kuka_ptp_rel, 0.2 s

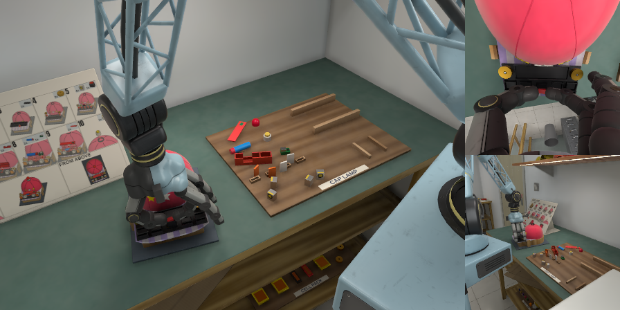R joints -56 39 -35 121 37 34 114, 542 243 73, -2 -4 -100, -50 -87 5, 10, tips 0 -19 158, 30 94 176, 0 15 161, -30 95 176. Torso joints 553. Camera 77 481 656, 56 -52 -64, -71 -70 -6

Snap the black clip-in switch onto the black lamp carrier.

PTP_REL {A1 -1.10, A2 -0.82, A3 -1.40, A4 0.22, A5 -0.36, A6 0.95, A7 0.18}
GRIP(13.8)
SET_thumb({thumb_x 0.0, thumb_y -1.3, thumb_z 0.3})
SET_middle({middle_x 0.0, middle_y 1.2, middle_z 0.3})
